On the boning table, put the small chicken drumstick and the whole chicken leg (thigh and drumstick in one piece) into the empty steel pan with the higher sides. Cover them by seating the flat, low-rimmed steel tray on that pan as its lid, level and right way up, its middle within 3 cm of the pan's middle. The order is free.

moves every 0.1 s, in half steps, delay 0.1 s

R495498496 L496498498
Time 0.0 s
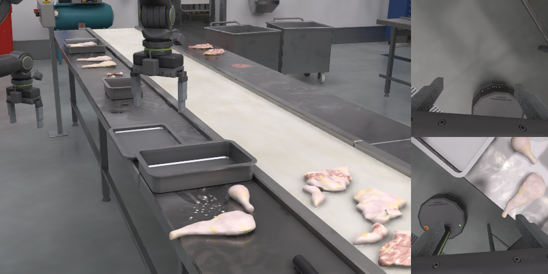C518 R472581551500600500590500457110e460463515 L346633680500600500590500457110e310575616

R497496495
R501496494
R506494491502504499500
R513492487502506499500
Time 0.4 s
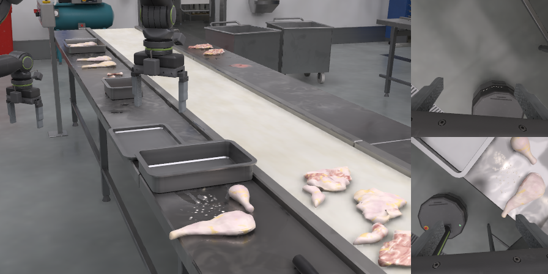C518 R473581551500600500590500457110e461463514 L346633680500600500590500457110e310575616

R520492484504508499500
R525492480504510499500
R529492475503512498500
R533496470503514498500
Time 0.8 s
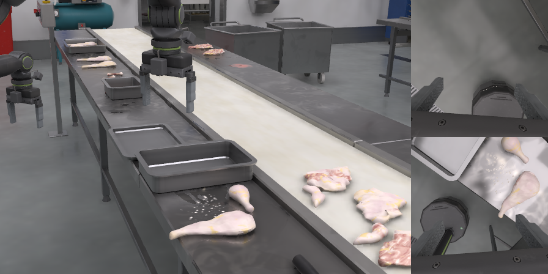C518 R479580548500600503587501451110e464466504 L346633680500600500590500457110e310575616

R538500467503516498500
R540504463505518497500
R538510460505520497500
R537518455503522498500
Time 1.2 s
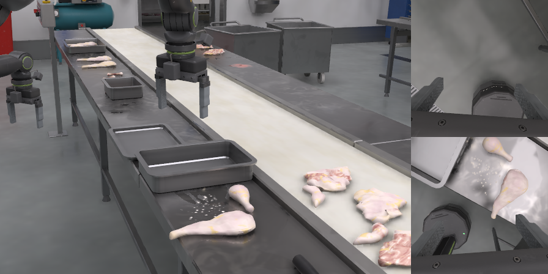C518 R488581541503600506580502440110e469476486 L346633680500600500590500457110e310575616

R535526455502524499500
R530534455502524499500e506580441
R524540457501526497500e501602434
R518546459499528498500
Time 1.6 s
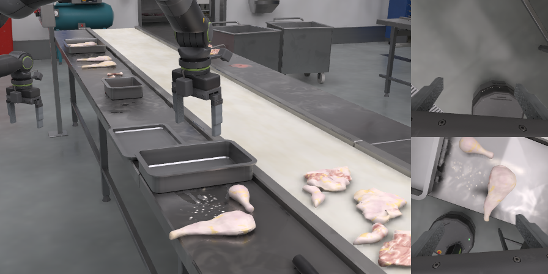C518 R496589532504600508567503426110e471493471 L346633680500600500590500457110e310575616

R511552463498526501500
R504556471498526501500
R497558478498526501500
R492558484498524504500
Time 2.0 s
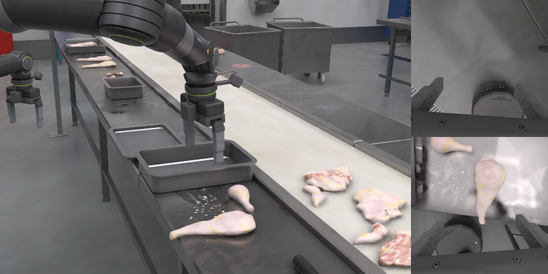C518 R499602525505600505551502414110e469516461 L346633680500600500590500457110e310575616

R486556490498520504500
R484552494497518502500
R482544498495516503500
R483536500495514503500
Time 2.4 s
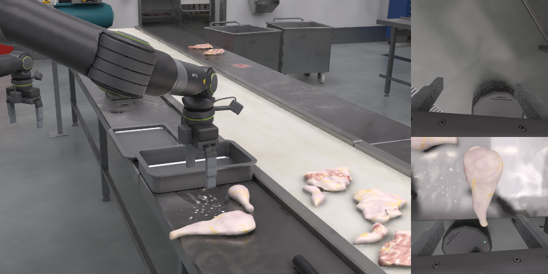C518 R497614524502600502536501407110e465537458 L346633680500600500590500457110e310575616

R484530501497512502500
R487520502498508501500
R490510500
hold
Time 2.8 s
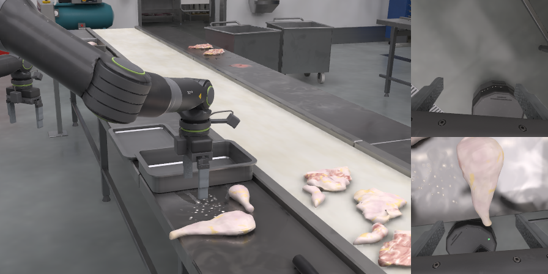C518 R494621524500600500529500404110e462548460 L346633680500600500590500457110e310575616

hold
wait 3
R496496498
hold
R496496498
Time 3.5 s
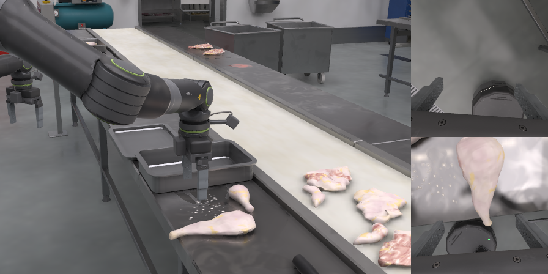C518 R494621524500600500529500404110e462548460 L346633680500600500590500457110e310575616

hold
hold
R492514496500500500460
R488534493
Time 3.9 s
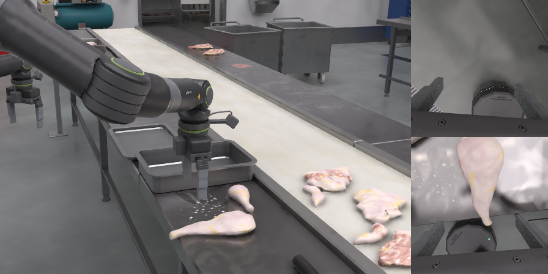C518 R494621524500600500529500404110e462548460 L346633680500600500590500457110e310575616

R486556490
R482572488500502500500
R482574488
R486566490
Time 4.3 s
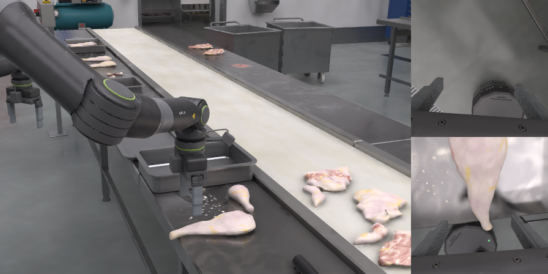C518 R491633522500600500529500404089e456559460 L346633680500600500590500457110e310575616

R488552493
R493538497
R497524499
R499512498
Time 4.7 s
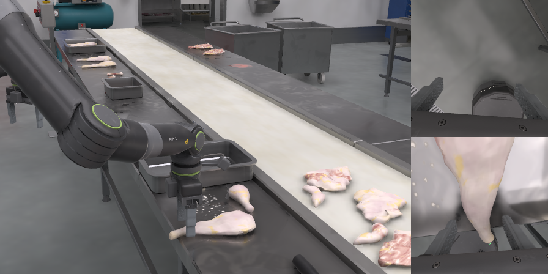C518 R489645521500600500529500404070e450569463 L346633680500600500590500457110e310575616

hold
R497498499
R497498499500500500460
R497498499500500500460
R497496499500500500460
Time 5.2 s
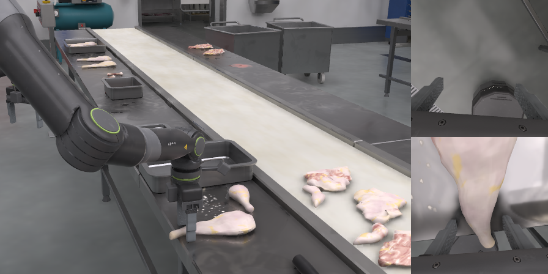C518 R489647521500600500529500404070e449570463 L346633680500600500590500457110e310575616

hold
R499498498500500500460
R499498498500500500462
R497498499
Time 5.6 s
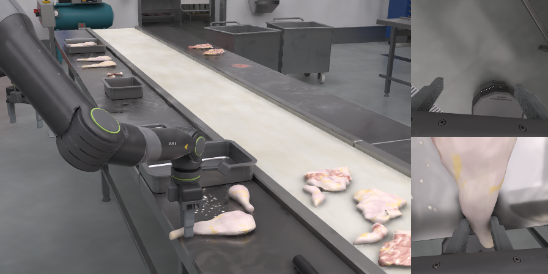C518 R489647521500600500529500404026e449570463 L346633680500600500590500457110e310575616

hold
R499494498
R503480501
R509460503
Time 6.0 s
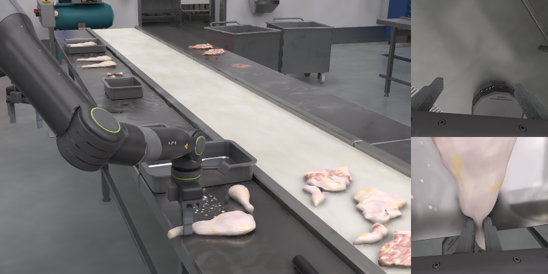C518 R489647521499600500529500404013e449570463 L346633680500600500590500457110e310575616

R522436507
R533418509502500499492
R546412515
R557416517
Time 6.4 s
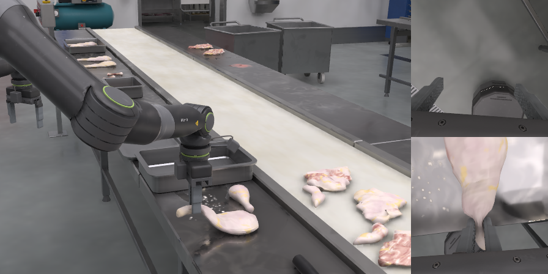C518 R495632523500600500529500404012e456560462 L346633680500600500590500457110e310575616

R567422520
R571426522
R564422520
R552414516
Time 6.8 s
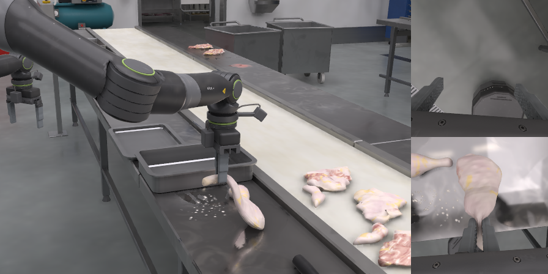C518 R511615528499600500529500404008e466550468 L346633680500600500590500457110e310575616

R536408510499500498507
R519406504
R508424502 L496498498
R503448501
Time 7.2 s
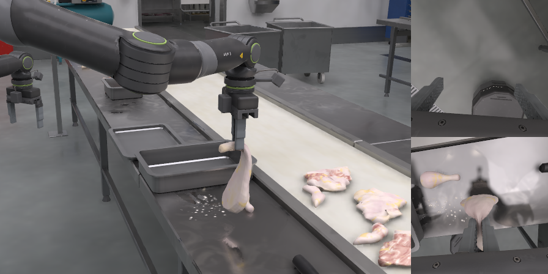C518 R519596530500600500529500404011e472539472 L346633680500600500590500457110e310575616

R500474500
hold
hold
R495496496
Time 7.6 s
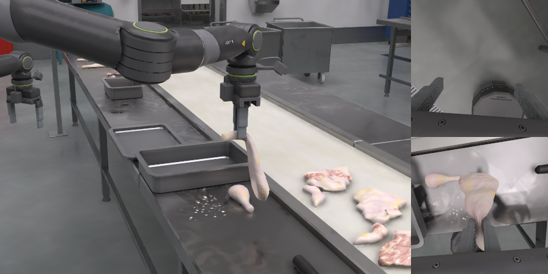C518 R519592530500600500529500404011e473534473 L346633680500600500590500457110e310575616

hold
hold
hold
hold
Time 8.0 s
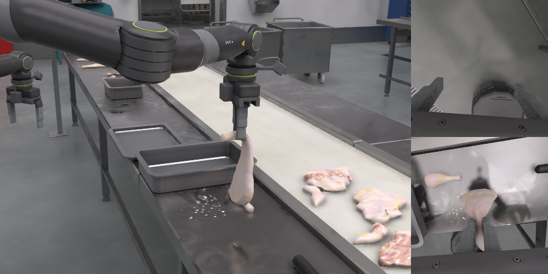C518 R519592530500600500529500404010e473534472 L346633680500600500590500457110e310575616

hold
hold
hold
R496494501
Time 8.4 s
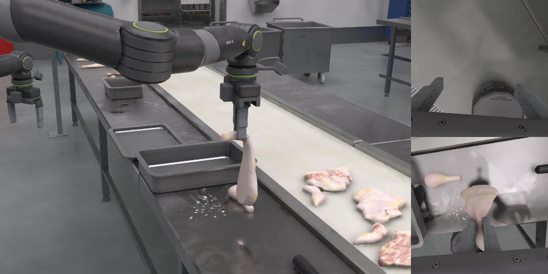C518 R519592530500600500529500404010e473534472 L346633680500600500590500457110e310575616

R493494514
R491494533502498499500
R488492554
R484490569500496500500
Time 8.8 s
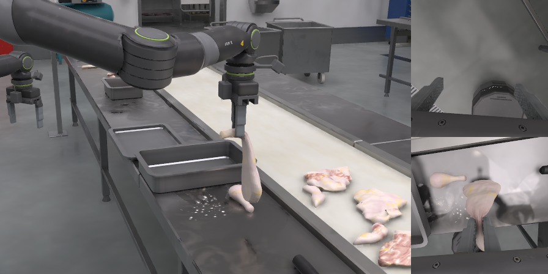C518 R518591535500600500529500404010e473537475 L346633680500600500590500457110e310575616

R481488586
R477488598500496500500
R476488603501496497500
R477486605501496497500
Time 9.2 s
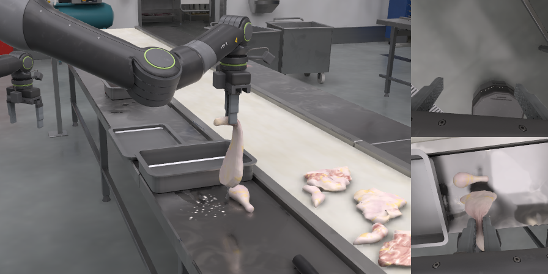C518 R515590555499600500532500405010e473549494 L346633680500600500590500457110e310575616

R479486604502496499500
R479488604502496499500
R476488603499496498500
R476486603499494498500
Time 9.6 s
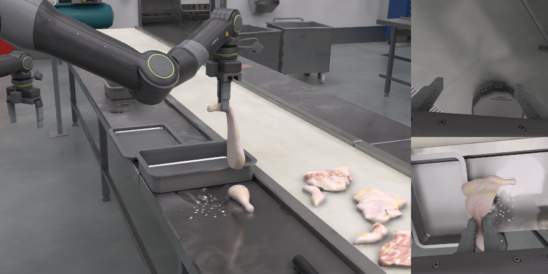C518 R511588579499600500535500406010e470555519 L346633680500600500590500457110e310575616

R477486605502494499500
R477492602502496499500
R481514586501496497500
R484538562
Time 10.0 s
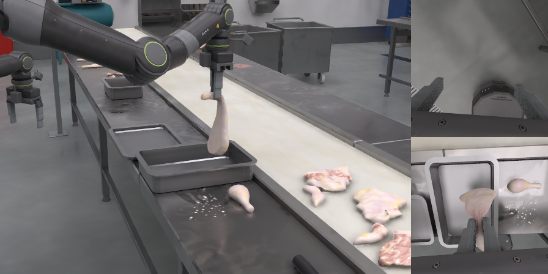C518 R507587603499600499539500408010e464551544 L346633680500600500590500457110e310575616

R490560524
R493574490
R485582471
R469578465
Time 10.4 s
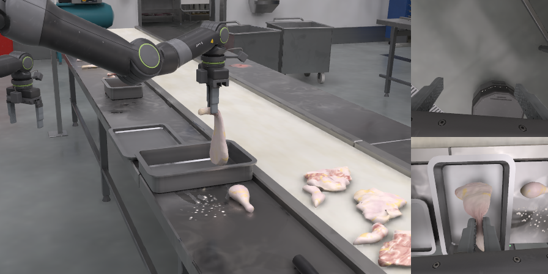C518 R505602607500600499539499408010e459553550 L346633680500600500590500457110e310575616

R447572464
R429570463
R426572466
R431570469
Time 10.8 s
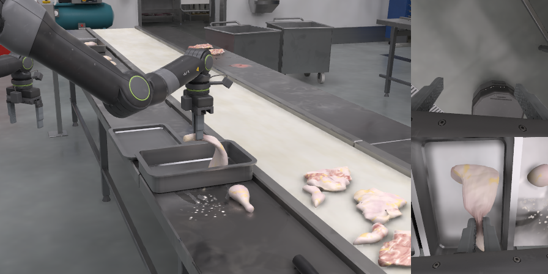C518 R493619600501600500539500408010e454569539 L346633680500600500590500457110e310575616

R443570476
R457568479
R467566484
R473562489
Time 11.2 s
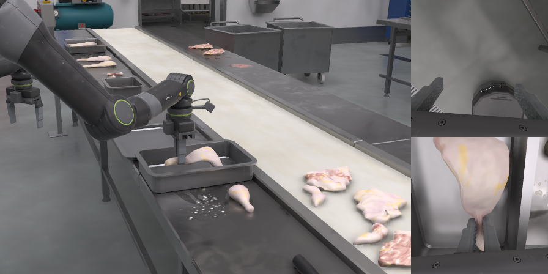C518 R481635595500600500539500408010e445581532 L346633680500600500590500457110e310575616

R482548491
R487532492500498500540
R492514496500498500540
R496502498500500500540
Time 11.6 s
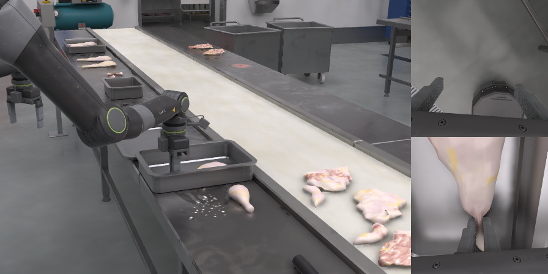C518 R478645593500600500540500408010e441585530 L346633680500600500590500457110e310575616

R497496499500502500540
R497496499501500502540
hold
hold
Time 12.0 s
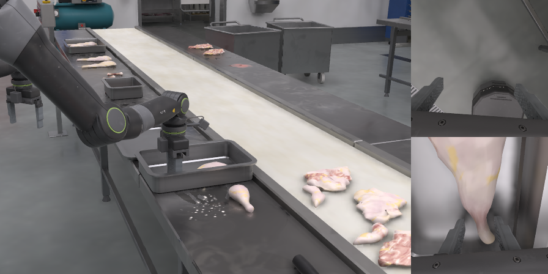C518 R478645594499600500540500408050e441585530 L346633680500600500590500457110e310575616

hold
hold
hold
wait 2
R499478498
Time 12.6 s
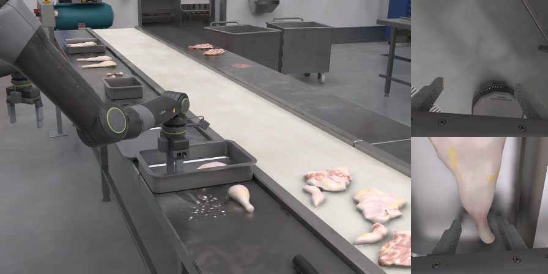C518 R478645594499600500540500408056e441585530 L346633680500600500590500457110e310575616

R499454498501498497500
R498434497501490497500
R499426496498478497500
R507438493498470497500
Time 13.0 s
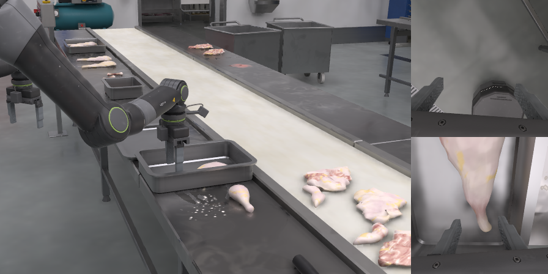C518 R479634593501600500545500411056e442584529 L346633680500600500590500457110e310575616

R518458488498464497524
R531474481498464497500
R536484478498464497500
R540492473497464495500
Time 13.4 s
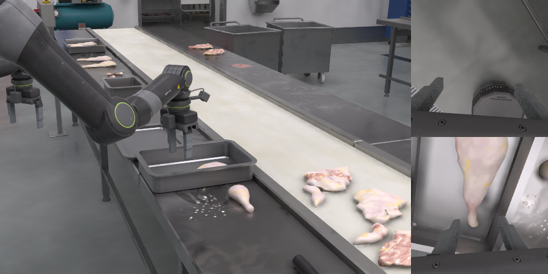C518 R484626590504600499567497426064e447582527 L346633680500600500590500457110e310575616

R543496471498464494500
R544496473498464494500
R544496473497464495500
R544496473498464497500
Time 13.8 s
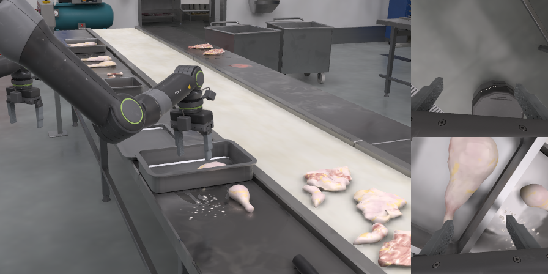C518 R494625585508600499585493448080e451579523 L346633680500600500590500457110e310575616

R544496473499464496500
R544496473498464494500
R543496474498464494500
R543496474498464494500
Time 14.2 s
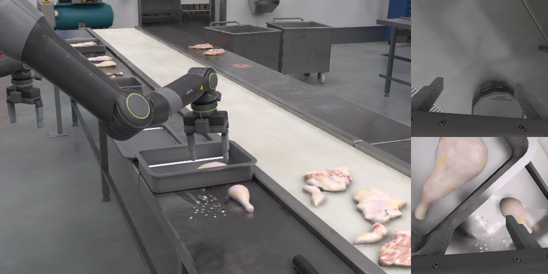C518 R505625579511599500596489474080e456575518 L346633680500600500590500457110e310575616

R544496473497464495500
R544496473498464497500
R543494474499464496500
R540496473498466494500
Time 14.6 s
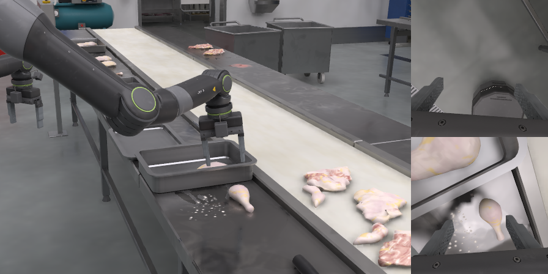C518 R515625573514599502599486502080e460572515 L346633680500600500590500457110e310575616

R536496475498468494500
R529496483499476496500
R518496488499484498500
R506496494499492498500
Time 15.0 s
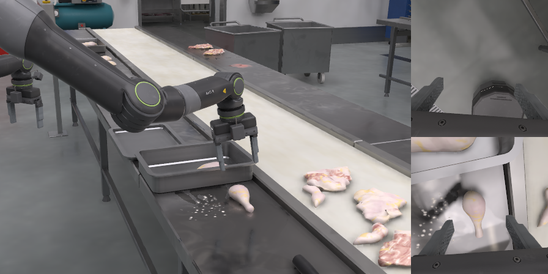C518 R523625568516599504596483523080e463568512 L346633680500600500590500457110e310575616

hold
hold
hold
hold
R497514499
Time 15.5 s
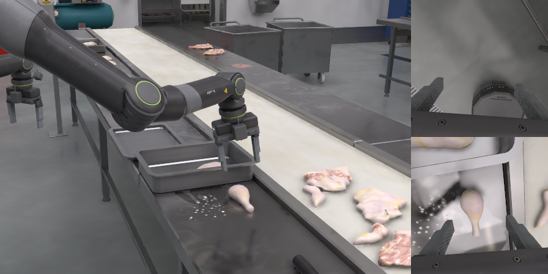C518 R523624568517599504595483525080e463568512 L346633680500600500590500457110e310575616

R497532499
R497550499
R496562498
R494562499
